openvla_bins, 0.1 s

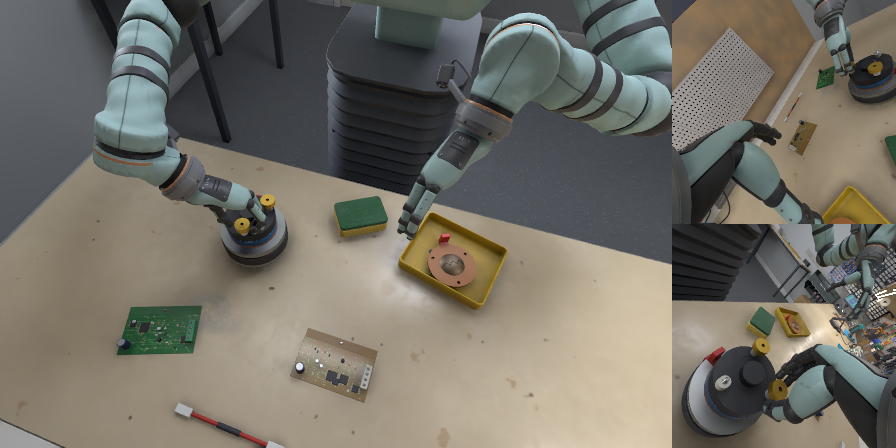R -154 -1 596, -1 57 82, 100 7 -3, 30, tips 13 18 105, 18 61 106, 3 60 105. L 126 -26 507, -2 58 82, 63 -63 46, 81, tips 13 16 100, 18 -95 101, 3 -95 102. Base. Camera 1353, 2 -57 -82

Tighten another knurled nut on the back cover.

128 128 127 128 127 124 95 128 128 128 128 128 128 128 128 128 129 128 128 128 128 128 255 128 128 128 128 128 128 128 128 128 128 128 128
